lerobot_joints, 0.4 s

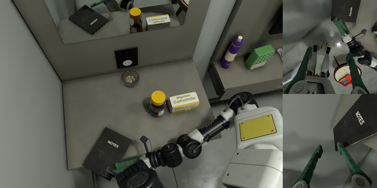R joints 57 58 -72 128 12 -24 105, 520 -129 72, 68 64 -35, 12 -57 -81, 55. L joints 159 -9 -90 100 -75 35 -156, 377 -93 312, -1 0 -100, 0 -100 0, 124. Torso joints 378. Camera 333 -45 1120, 25 -38 -89, -84 -55 0
{"right_j1.pos": 57.1, "right_j2.pos": 57.7, "right_j3.pos": -72.1, "right_j4.pos": 127.9, "right_j5.pos": 11.9, "right_j6.pos": -24.4, "right_j7.pos": 104.7, "right_grip.pos": 45, "left_j1.pos": 159.1, "left_j2.pos": -9.4, "left_j3.pos": -89.9, "left_j4.pos": 100.3, "left_j5.pos": -75.4, "left_j6.pos": 35.0, "left_j7.pos": -155.6, "left_grip.pos": 100, "t1.pos": 377.5}

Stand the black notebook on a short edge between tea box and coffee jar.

{"right_j1.pos": 43.9, "right_j2.pos": 48.0, "right_j3.pos": -72.6, "right_j4.pos": 124.3, "right_j5.pos": 33.1, "right_j6.pos": -17.6, "right_j7.pos": 97.3, "right_grip.pos": 45, "left_j1.pos": 159.2, "left_j2.pos": -9.5, "left_j3.pos": -89.9, "left_j4.pos": 100.2, "left_j5.pos": -75.5, "left_j6.pos": 35.1, "left_j7.pos": -155.6, "left_grip.pos": 100, "t1.pos": 377.4}
